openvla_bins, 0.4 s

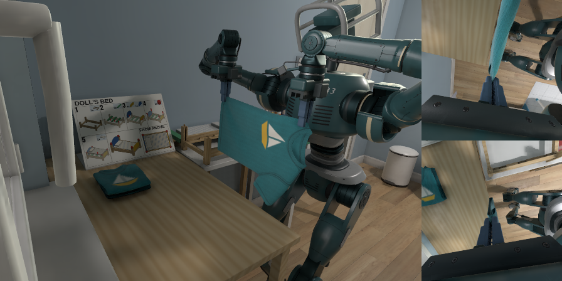R 54 -159 1021, -5 94 35, 81 -17 57, 4. L 260 -51 761, -5 94 35, 81 -17 57, 4. Base. Camera 1312, 5 -94 -35

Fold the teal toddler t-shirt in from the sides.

134 126 132 128 128 128 1 133 126 131 128 128 128 1 128 128 128
